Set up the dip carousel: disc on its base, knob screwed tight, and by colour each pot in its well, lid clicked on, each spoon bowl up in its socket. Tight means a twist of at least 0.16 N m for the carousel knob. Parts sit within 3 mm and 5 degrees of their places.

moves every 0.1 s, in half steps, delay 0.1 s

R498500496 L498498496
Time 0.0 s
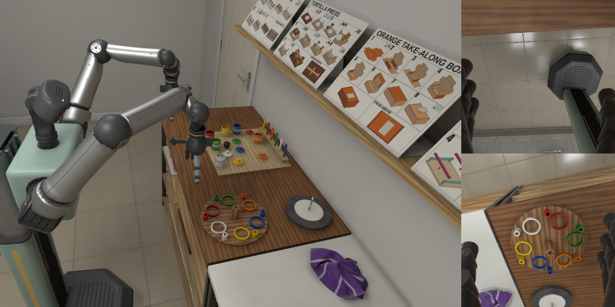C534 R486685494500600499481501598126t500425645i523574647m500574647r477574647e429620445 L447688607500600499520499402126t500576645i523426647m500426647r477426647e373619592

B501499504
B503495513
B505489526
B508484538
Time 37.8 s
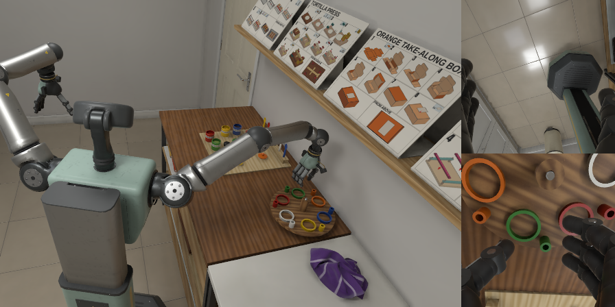C534 R612726545495600498414495449051t500465645i523533646m500534647r477533646e541652502 L319688581500600500600500493126t500576645i523426647m500426647r477426647e313619504

B550517502
B553519502
B556520502
B558520502
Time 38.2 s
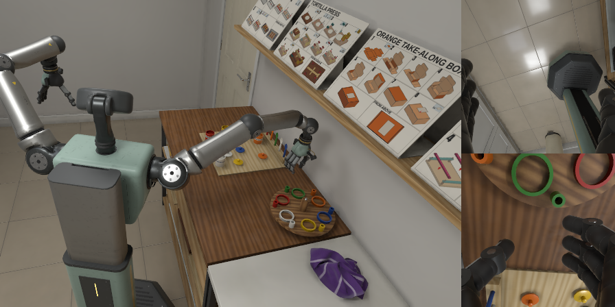C534 R605727569495600498414495449050t500465645i523533646m500533647r477533646e535651525 L312687603500600500600500493126t500576645i523426647m500426647r477426647e307619525

B558520503
B557521503
B556520502
B554519502
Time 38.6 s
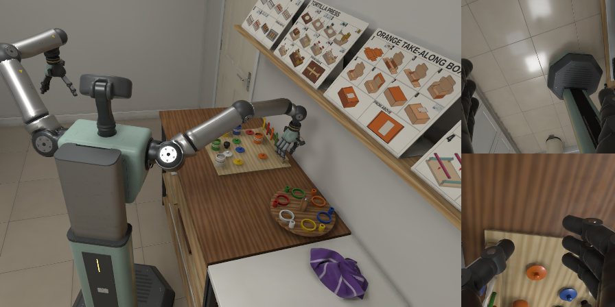C534 R597727597495600497415495448050t500465645i523533646m500533647r477533646e528651552 L304688629500600500600500494126t500576645i523426647m500426647r477426647e299619550

B550517502
B547516502
B543515502
B537513502
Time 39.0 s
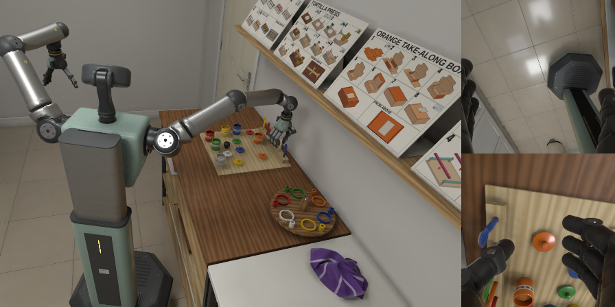C534 R591726620496600497415495448050t500465645i523533646m500533647r477533646e521651576 L297688650501600500600499495126t500576645i523426647m500426647r477426647e293619573

B531511501
B525509501
B518507501
B512504501
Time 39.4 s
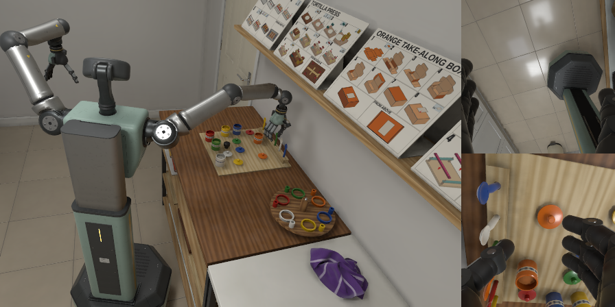C534 R586726634496600497415495447050t500465645i523533646m500533647r477533646e517651590 L293688663501600500600499495126t500576645i523426647m500426647r477426647e288619586

hold
hold
hold
hold
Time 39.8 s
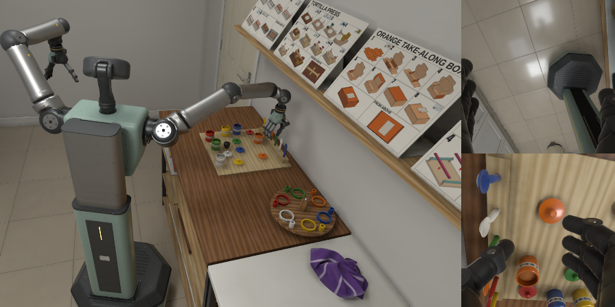C534 R586726636496600497415495447050t500465645i523533646m500533647r477533646e516651594 L292687665501600500600499495126t500576645i523426647m500426647r477426647e287619589

hold
hold
hold
hold
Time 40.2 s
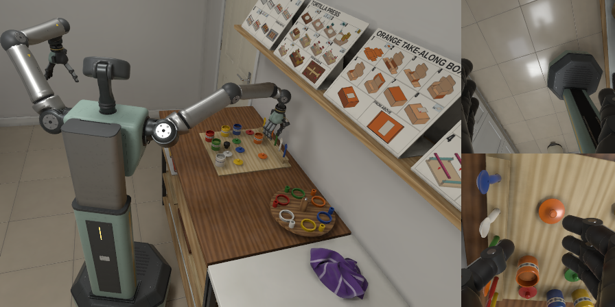C534 R586727636496600497415495447050t500465645i523533646m500533647r477533646e516651594 L292688665501600500600499495126t500576645i523426647m500426647r477426647e287619590

hold
hold
R480500502500492500500t500499500i500501500m500501500r500501500
R460504506500482500500
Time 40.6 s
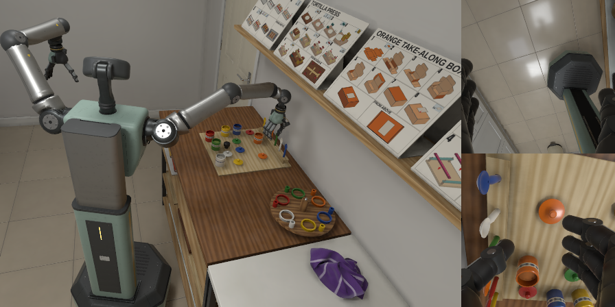C534 R586727636496600497415495447051t500465645i523533646m500533647r477533646e516651594 L292687665500600500600500495126t500576645i523426647m500426647r477426647e287619590

R443508509502474498500
R433510510502470498500
R427510511502466500500
R427512513502466500500
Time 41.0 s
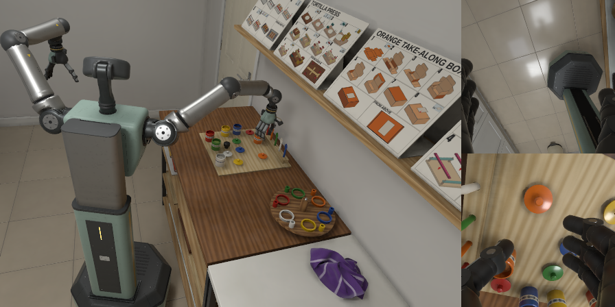C534 R573729639497600497428496431052t500465645i523534646m500534647r477534646e514643589 L292688665501600500600499495126t500576645i523426647m500426647r477426647e287619590

R429514515502466500500
R429512513500466500500
R429512511500466500500
R429512513502466500500e497488488
